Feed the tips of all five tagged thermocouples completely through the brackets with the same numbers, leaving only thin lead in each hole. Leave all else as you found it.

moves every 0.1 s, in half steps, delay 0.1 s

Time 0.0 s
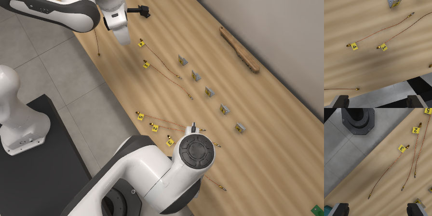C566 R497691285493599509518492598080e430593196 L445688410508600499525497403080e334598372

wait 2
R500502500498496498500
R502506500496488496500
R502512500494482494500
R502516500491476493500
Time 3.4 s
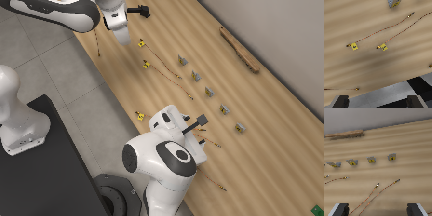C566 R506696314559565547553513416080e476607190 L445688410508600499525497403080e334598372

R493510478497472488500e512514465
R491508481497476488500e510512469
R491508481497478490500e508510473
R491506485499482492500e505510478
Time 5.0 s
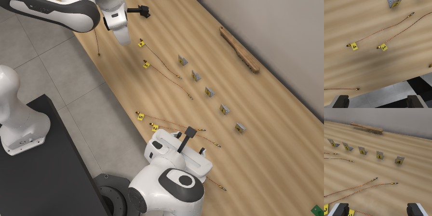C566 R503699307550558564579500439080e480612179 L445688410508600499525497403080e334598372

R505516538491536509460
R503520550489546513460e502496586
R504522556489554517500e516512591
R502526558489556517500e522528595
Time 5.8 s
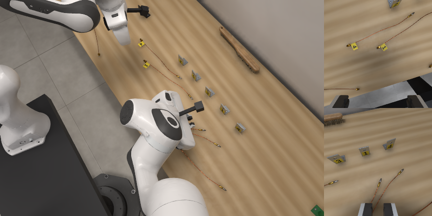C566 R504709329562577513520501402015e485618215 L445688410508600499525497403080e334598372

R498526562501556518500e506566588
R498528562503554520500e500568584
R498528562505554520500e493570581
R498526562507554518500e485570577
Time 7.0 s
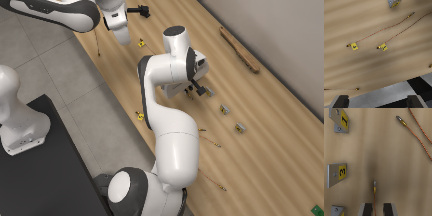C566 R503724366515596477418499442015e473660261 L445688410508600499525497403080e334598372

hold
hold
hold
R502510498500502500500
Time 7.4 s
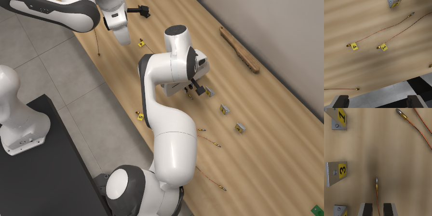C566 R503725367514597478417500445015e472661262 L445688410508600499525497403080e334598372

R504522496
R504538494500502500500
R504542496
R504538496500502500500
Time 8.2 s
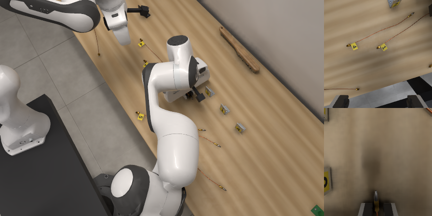C566 R504737366514597478416500447015e473666262 L445688410508600499525497403080e334598372

hold
hold
R500502500500500500485
hold
hold
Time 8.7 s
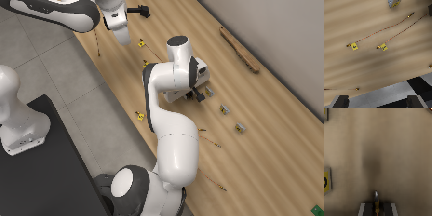C566 R504737366514597478415500447015e473666262 L445688410508600499525497403080e334598372

hold
hold
hold
hold
hold
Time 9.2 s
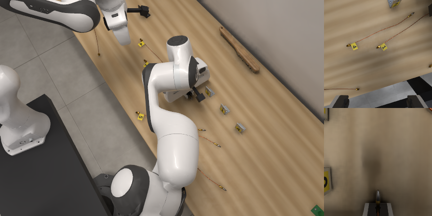C566 R504736366514597478416500446005e473666262 L445688410508600499525497403080e334598372

R500488498
R500468498
R502438500
R500418502e498470496
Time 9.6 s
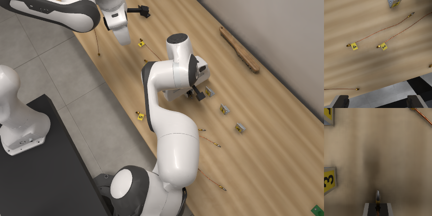C566 R504732365514597478416500446005e474664261 L445688410508600499525497403080e334598372

R500404502e492468499
R502402498500498500500e488466499
R507410491500486500500
R515426483498474500500
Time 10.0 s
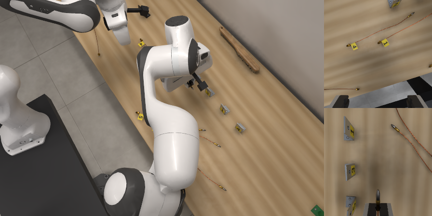C566 R504711365514597479417500444005e473656260 L445688410508600499525497403080e334598372

R522452476498466500500
R522474476500460500500
R524490474500458502500
R524496474500460502500
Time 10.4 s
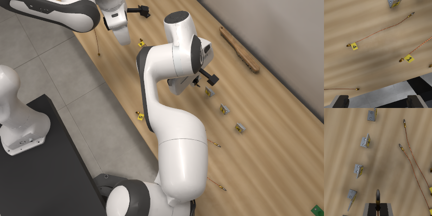C566 R509701360521596483436500423005e478646253 L445688410508600499525497403080e334598372

R524500474500460502500e537482451
R524500474502460502500e537486451
R524500474502460500500e533486452
R522500474500460500500
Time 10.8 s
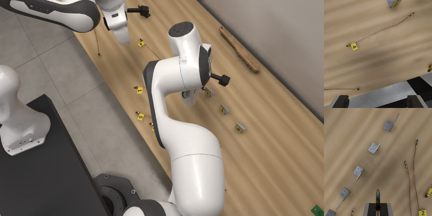C566 R515701354525596492468500405005e488641240 L445688410508600499525497403080e334598372

R524502474500458502500
R526502474500460502500
R524504474500460500500
R522510474500460498500
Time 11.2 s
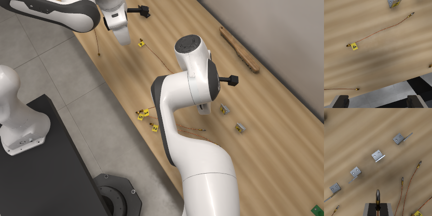C566 R520701349526596499496500400005e492639232 L445688410508600499525497403080e334598372

R522528474500462496500e525508458
R521546479502466494500
R513568487503478492500
R508582493503490488500
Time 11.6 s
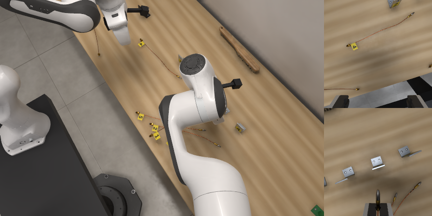C566 R525709344530595507524500403005e497640224 L445688410508600499525497403080e334598372

R504582498503496488500
R502568500503500490500e509524507
R500548500502500494500e506522506
R498534500e504516506
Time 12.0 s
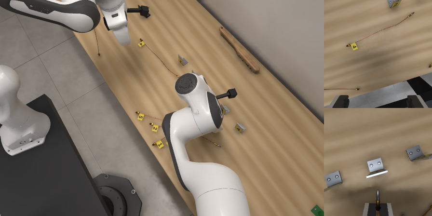C566 R525725344537592510527500404005e499644224 L445688410508600499525497403080e334598372

R500516500502500498500
hold
R500500500500500500500
hold
R500500500
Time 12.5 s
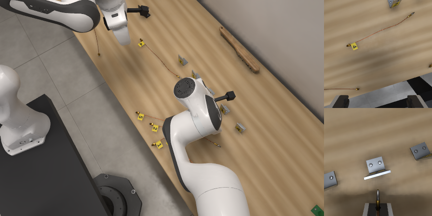C566 R525729344538592511527500404005e499646225 L445688410508600499525497403080e334598372

R504498500500496500500
R508498501500494500500
R512498501500492500500
R510500503500492500500
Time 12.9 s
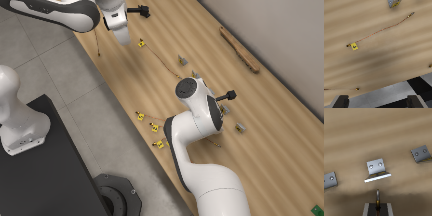C566 R527728344537592512531500405005e500647224 L445688410508600499525497403080e334598372

R510500501500492500500
R510500501500492500500
R512498501
R510498503
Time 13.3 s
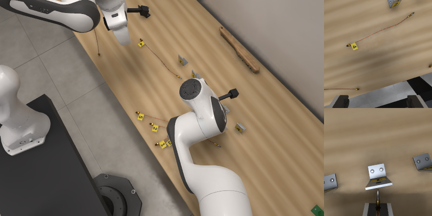C566 R529728344537592514536500407005e500647224 L445688410508600499525497403080e334598372

R510498505
R510498503
R510498503
R508498503500498500530
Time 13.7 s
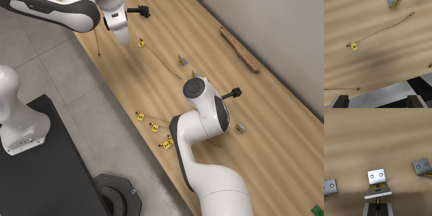C566 R531728345536592514536500407005e500648224 L445688410508600499525497403080e334598372

hold
R502500502
hold
hold
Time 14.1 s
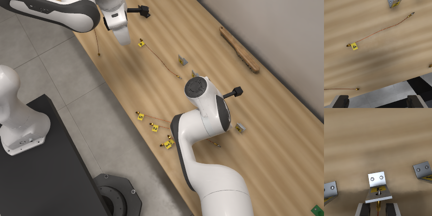C566 R532728346536592514537500407035e500649225 L445688410508600499525497403080e334598372

hold
R500500498502500498500
R498500498503500492500
R498500500507500483500
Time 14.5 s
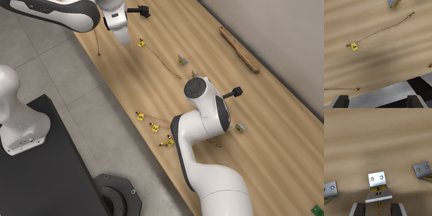C566 R532728345538591515536500407035e500648225 L445688410508600499525497403080e334598372

R496498500509500477500e496486498
R498498498510500473500
R498498498510500471500
R496500500510500471500
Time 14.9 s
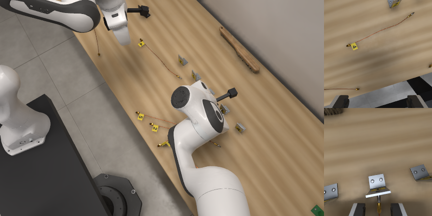C566 R532727345554582521536500407035e499645224 L445688410508600499525497403080e334598372

R496498500510500475500
R500498498507500480500
R498498498503500488500
hold
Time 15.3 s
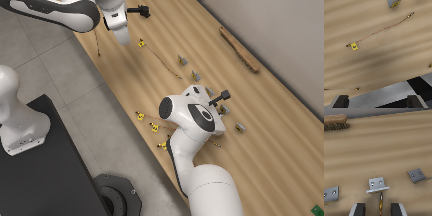C566 R531727345567570526536500407035e496641225 L445688410508600499525497403080e334598372

R502500500
hold
R500502500500500502481
R502510496500504502500
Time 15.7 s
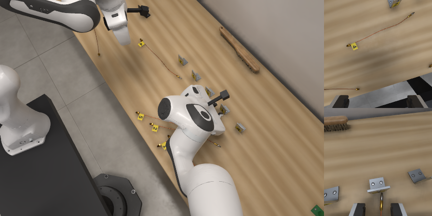C566 R531727345567569526536500407035e496641226 L445688410508600499525497403080e334598372

R503524492498510502500e504514506
R501534492498510502500e507522508
R502536494500510500500
R502528496500506500500
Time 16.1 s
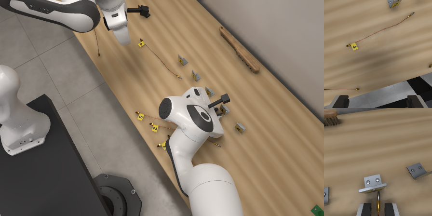C566 R532733344567571521530500405016e497643227 L445688410508600499525497403080e334598372

R498516500
R500506498
hold
hold
R498504500500500500485
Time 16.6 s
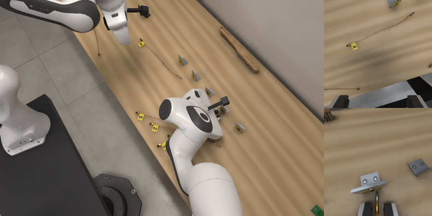C566 R532735343568571520528500404016e497645228 L445688410508600499525497403080e334598372

hold
hold
hold
hold
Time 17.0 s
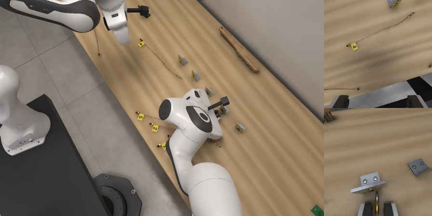C566 R532735343568570520528500404014e497645228 L445688410508600499525497403080e334598372

hold
hold
hold
hold
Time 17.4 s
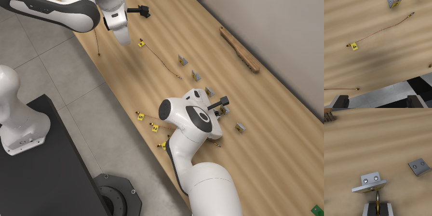C566 R532735344568570520528500404005e497645228 L445688410508600499525497403080e334598372

R500488498
R500468498
R502438500e495470484
R500418502e491462479
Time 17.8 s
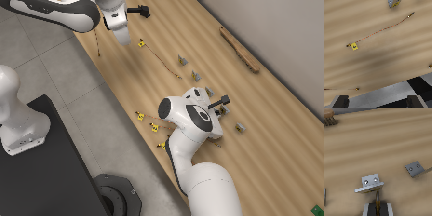C566 R532731343568570520528500404005e497643227 L445688410508600499525497403080e334598372

R500406500e486454477
R498402500500498500500e482452477
R496404498500492500500e484454471
R492420497500484500500e488462465
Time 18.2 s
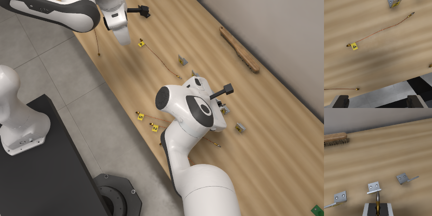C566 R531710343568570522530500405005e494633222 L445688410508600499525497403080e334598372

R486474495500476498500
R484530497502472494500
R490572499505482490500
R496586498507492487500e519536515
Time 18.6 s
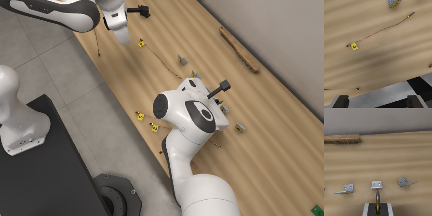C566 R528707343565568534546500411005e493629216 L445688410508600499525497403080e334598372

R498584500507496487500e519540519
R500570498505500492500e513534519 L500500500
R498550500504500496500e509526515
R500534500e507518510
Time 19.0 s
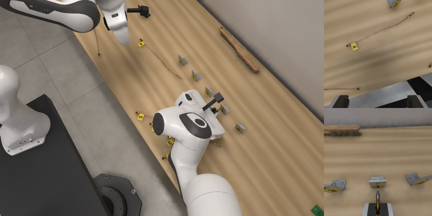C566 R528724342570561538548500412005e496636220 L445688410508600499525497403080e334598372

Re504510504
R500504500
hold
hold
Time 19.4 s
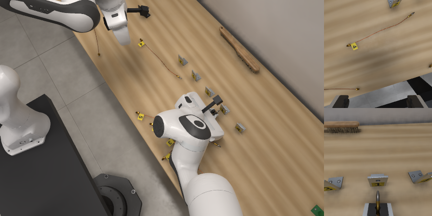C566 R528727342570560538548501412005e497639221 L445688410508600499525497403080e334598372

hold
R504498502
R506498506
R508498505
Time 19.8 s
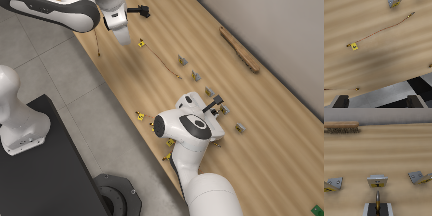C566 R529727343570560538548500412005e497639221 L445688410508600499525497403080e334598372

R508498505
R508500503
R506500504
R508498503
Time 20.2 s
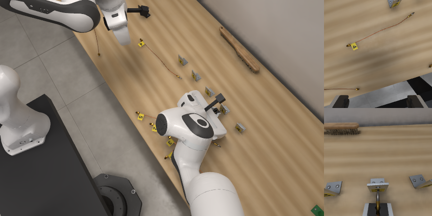C566 R530727344570560538548500412005e498640222 L445688410508600499525497403080e334598372

R508498505
R508500505
R508500505
R508498503500500498500
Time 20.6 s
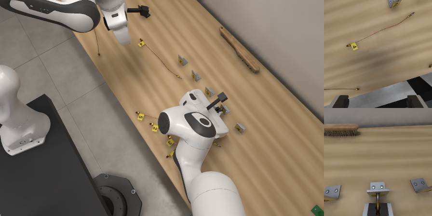C566 R532727345570560538548500412005e498641222 L445688410508600499525497403080e334598372

R508498503500500498529
R504498504500500500500
hold
hold
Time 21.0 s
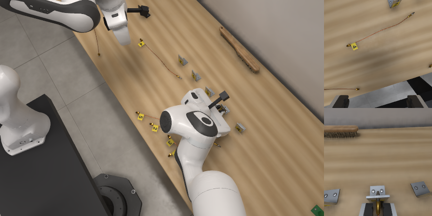C566 R534727346570560538548500412024e498641223 L445688410508600499525497403080e334598372

hold
hold
hold
hold
R489498493
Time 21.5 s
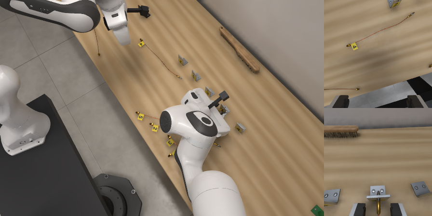C566 R534726346570560538548500412034e498641223 L445688410508600499525497403080e334598372

R475494486e497486488
R454490475498500502500e493474482
R440492466e489464481
R429494463496500506500e485460479
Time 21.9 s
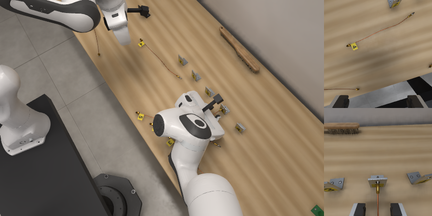C566 R526725341570561538548500412034e497638221 L445688410508600499525497403080e334598372

R425500461493500513500e485464479
R429504461491500515500e487470481
R435504464491500515500e489476483
R452504473493500511500
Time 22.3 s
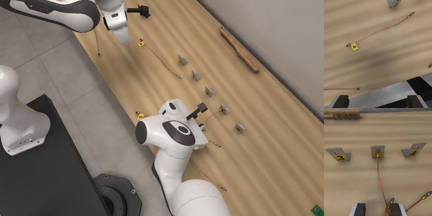C566 R510725333564568535548500412034e494630216 L445688410508600499525497403080e334598372

R471504484496500506500
R485502493498500504500
hold
hold
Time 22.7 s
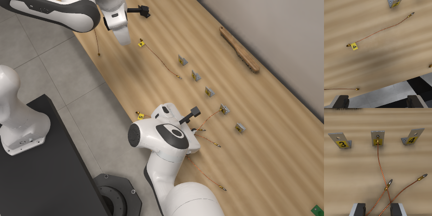C566 R505725329561572534548500412034e492627214 L445688410508600499525497403080e334598372

hold
R506502502498496502490
R514504505498490504500
R527510508496484506500
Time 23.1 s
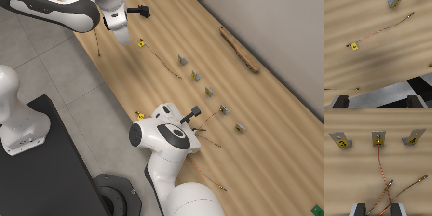C566 R506726330559573535551500414034e493628213 L445688410508600499525497403080e334598372

R533512510495478508500
R539514511495474508500
R541516511495472508500e527538484
R533518512497478508500
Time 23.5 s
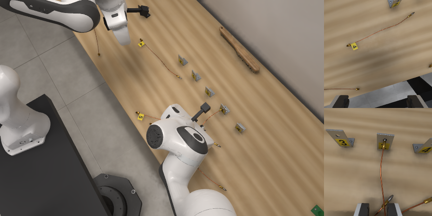C566 R513728332549577541565499424024e496632212 L445688410508600499525497403080e334598372

R522522507498486506500
R508522505
R502522500500500500482
R500514498500504500500
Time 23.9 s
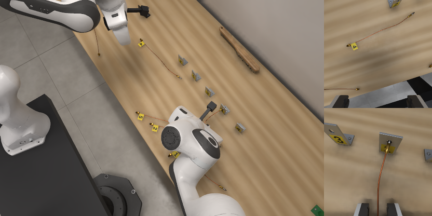C566 R517733334542580543572500430024e500638211 L445688410508600499525497403080e334598372

R500504500500508500500
R500500500500508500500
R500498500500508500500
R502500500500508500500
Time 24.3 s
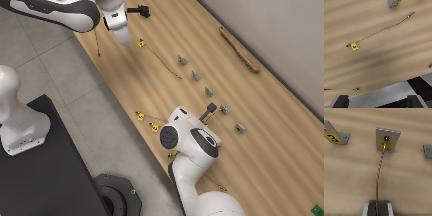C566 R517734333544580541568500427002e500639212 L445688410508600499525497403080e334598372

R500500500500508500500
R500500500500510500500
R502498500500508500500
R508496505500506500500
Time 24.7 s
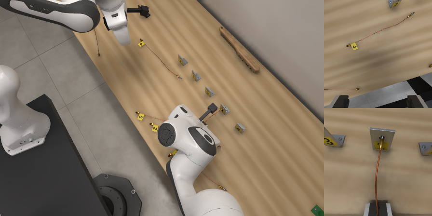C566 R517734333546580538563501422003e500638213 L445688410508600499525497403080e334598372

R515492509498506498500
R519492513498506500500e502508506
R519490515500506500500
R523488514502506500500
